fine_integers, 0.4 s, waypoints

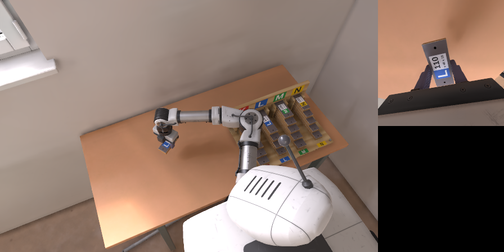R 728 116 131, 0 0 -100, -82 -58 -1, 45. Base. Camera 54 216 1322, 51 -16 -84, -37 -93 -5
72782,11587,13135,-27862,14409,-48,4503,0,0,0

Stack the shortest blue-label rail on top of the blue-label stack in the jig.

70444,-2707,16856,-29588,10631,-22,3514,0,21,1
